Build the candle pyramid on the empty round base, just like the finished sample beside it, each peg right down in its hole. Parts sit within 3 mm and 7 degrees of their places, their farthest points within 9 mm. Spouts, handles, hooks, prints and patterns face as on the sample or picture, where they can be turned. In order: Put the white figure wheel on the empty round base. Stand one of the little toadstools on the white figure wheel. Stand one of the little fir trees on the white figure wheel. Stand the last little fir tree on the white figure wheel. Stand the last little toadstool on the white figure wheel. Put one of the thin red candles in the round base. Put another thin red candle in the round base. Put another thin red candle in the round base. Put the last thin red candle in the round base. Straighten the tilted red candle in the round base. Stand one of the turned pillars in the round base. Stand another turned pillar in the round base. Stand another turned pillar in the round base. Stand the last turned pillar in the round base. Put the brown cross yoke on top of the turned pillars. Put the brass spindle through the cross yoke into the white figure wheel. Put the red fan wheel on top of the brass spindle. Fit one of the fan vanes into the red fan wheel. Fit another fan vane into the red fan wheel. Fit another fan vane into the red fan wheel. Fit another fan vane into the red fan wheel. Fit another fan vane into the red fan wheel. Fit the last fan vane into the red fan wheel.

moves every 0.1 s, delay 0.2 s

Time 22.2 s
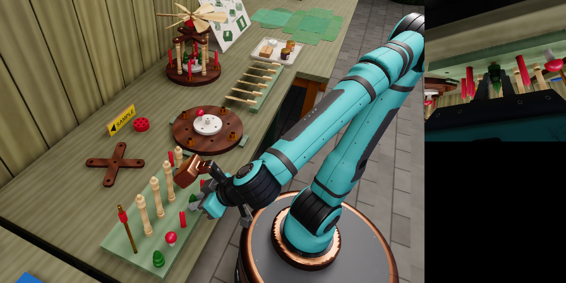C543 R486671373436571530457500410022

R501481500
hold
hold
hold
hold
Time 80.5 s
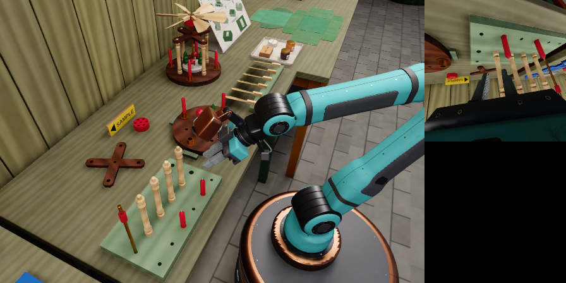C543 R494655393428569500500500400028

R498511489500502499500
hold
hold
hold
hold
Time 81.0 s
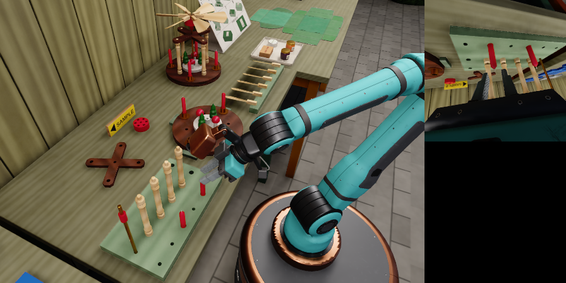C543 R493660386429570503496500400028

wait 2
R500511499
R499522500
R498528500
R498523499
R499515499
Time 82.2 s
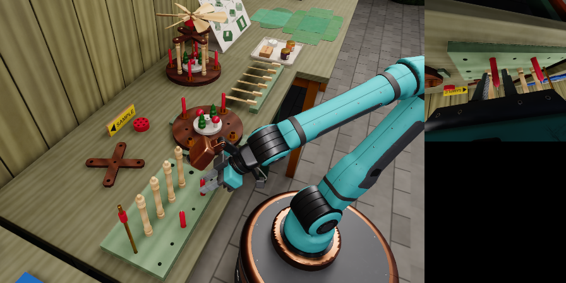C543 R492670386429571503496500400028

hold
hold
hold
R500493499
R500480499500500500495
R500470499
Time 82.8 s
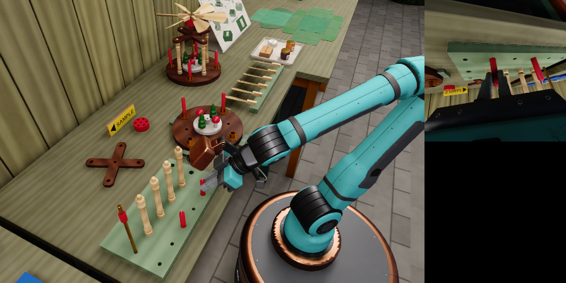C543 R492669386429570503497500400013

R500467500500500500504
R500475500
R500485499
hold
R500498499
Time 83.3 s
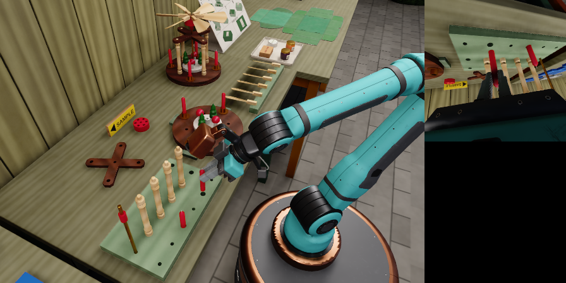C543 R492659386429571503496500400013

hold
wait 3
R496493514
R493488530
R491486543
R490490546
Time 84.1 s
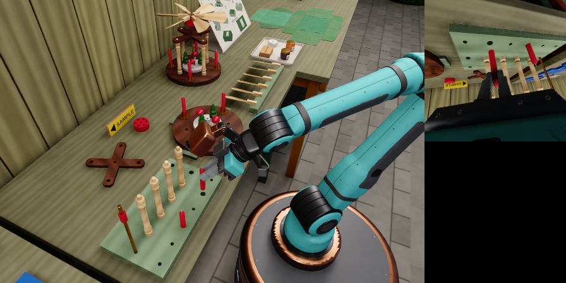C543 R492658389429571502497500400013

R490493547
R489496549
R489496550
R489497552
R488498554
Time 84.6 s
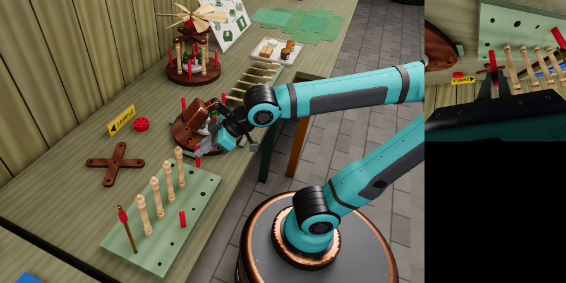C543 R487654409429571502497499400013

R488500556
R487502556
R489505551
R492511539
R495513524
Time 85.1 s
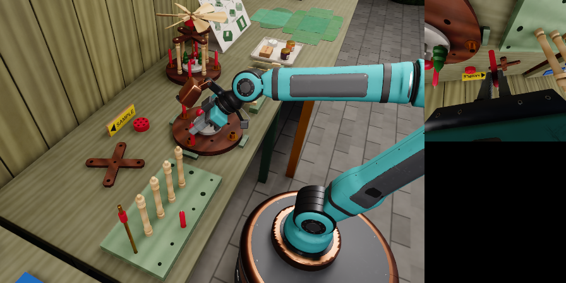C543 R482654432429570502497500400013

R498509511
hold
hold
hold
hold
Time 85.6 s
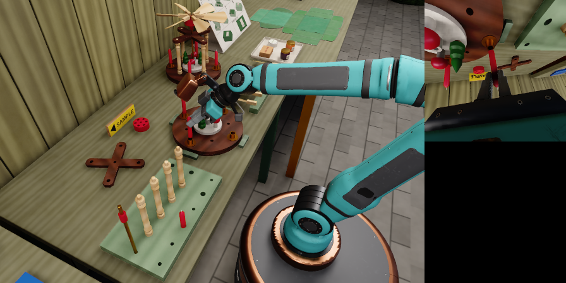C543 R480657441429571503496500400013

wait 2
R501503500
R500508500
R500512500
R500514499
R500516499
R501521499
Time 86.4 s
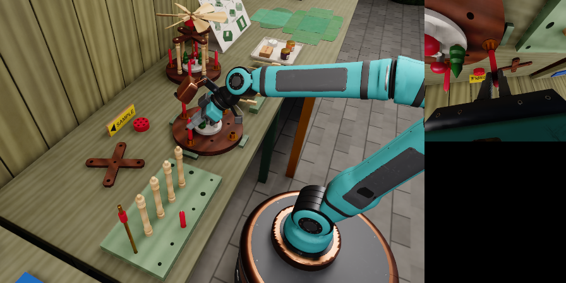C543 R480661441428570503496500400014

R500520499
hold
hold
hold
hold
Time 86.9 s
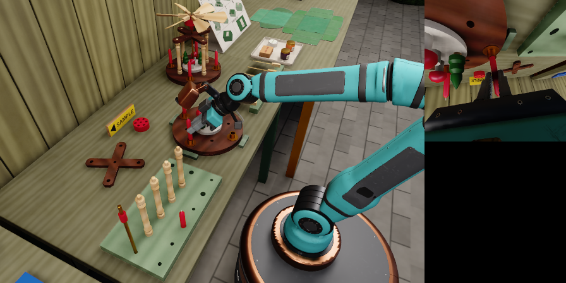C543 R480665441428570503496500400013

R501502499
R501500499
R501499499
R501499500500500499510
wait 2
R500499499
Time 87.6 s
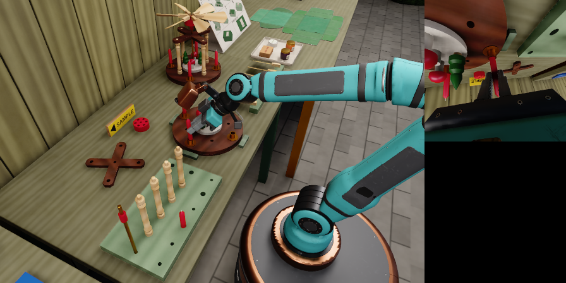C543 R480665441429570503496500400023

hold
hold
hold
R502495499500500495500
R503491499499500489500
R503486500499500483500
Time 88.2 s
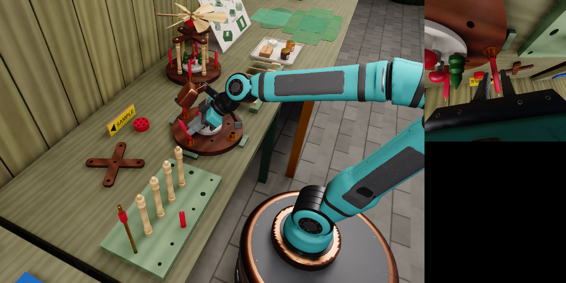C543 R480665441430571503496500400023

R504485500499500480500
R505484500500500479500
R506483500500500479500
R506483500500500479500
R505483500499500479500
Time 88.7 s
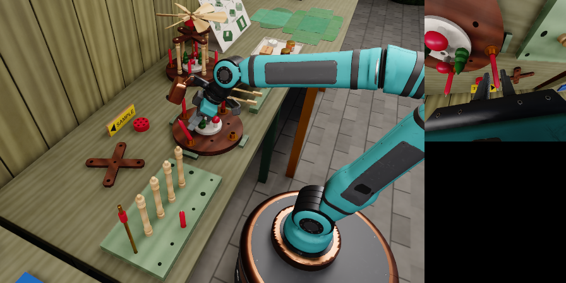C543 R482659441452588502496500400023

R505483499499500479500
R503484500499500479500
R499489499499500479500
R494494499499500480500
R491499499499500483500
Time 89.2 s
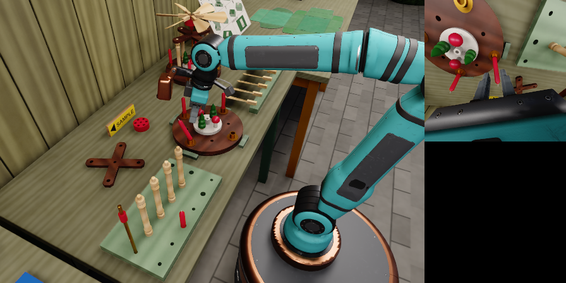C543 R483652441482598501496500400023

R492500500500500487500
R496499500500500492500
hold
hold
hold
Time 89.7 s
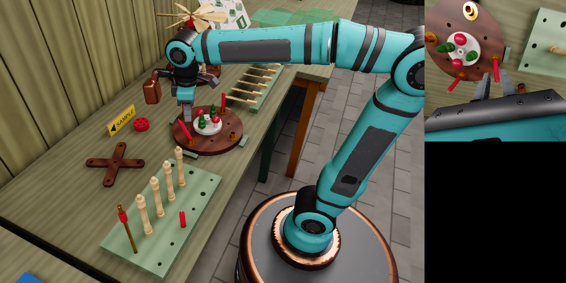C543 R480652441500600500496500400023

hold
R501500499500500500477
hold
hold
hold
hold
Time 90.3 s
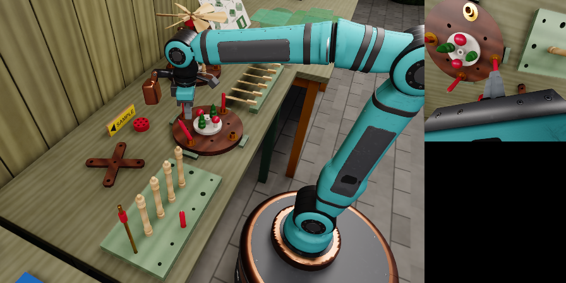C543 R481652441500600500496500400000

hold
R501499500
R501502500
R501506500
R501509500
R501510500
R501510500
R500510499
R501510499
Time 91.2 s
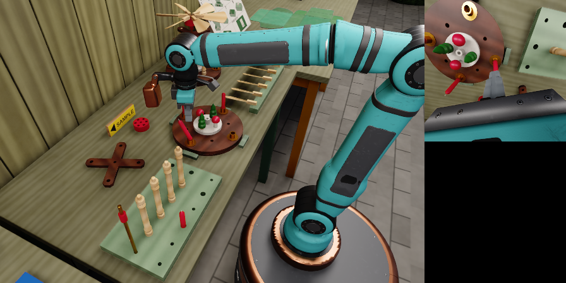C543 R481656441500600500496500400000

R501510499
R501510500
R501509500
R501506500
hold
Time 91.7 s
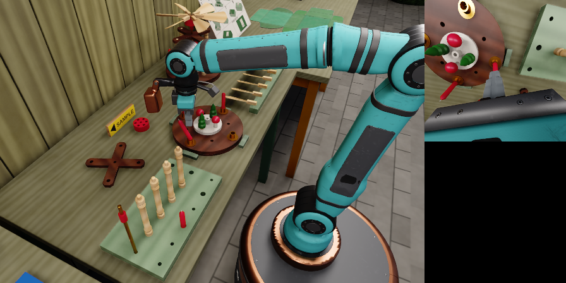C543 R481660441500600500496500400000

hold
hold
R501486500
R501474498500500501500
R502469492500500504500
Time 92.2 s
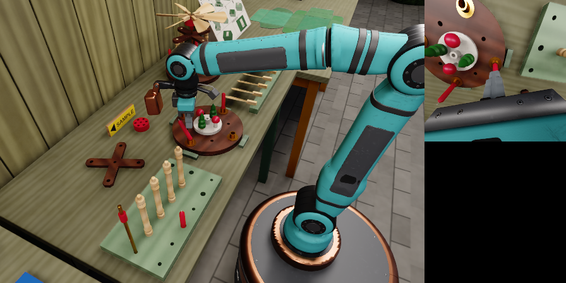C543 R481661441500600500496500400000

R504474483500500507500
R509484467500500511500
R512492454500500514500
R514499444501500516500
R514502440501500517528
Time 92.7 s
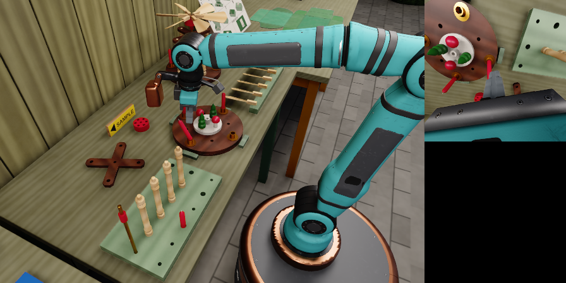C543 R483651431489599500496500400000

R512504438500500517500
R509503437500500517500
R506503437499499516500
R502503437499499516500
R499504438499499516500
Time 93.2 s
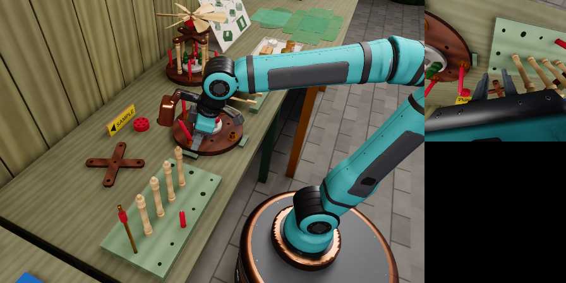C543 R487653405465594502496501400028

R495504438500500516500
R492503438500500516500
R489503438500500516500
R487505439499499516500
R487507442499499516500
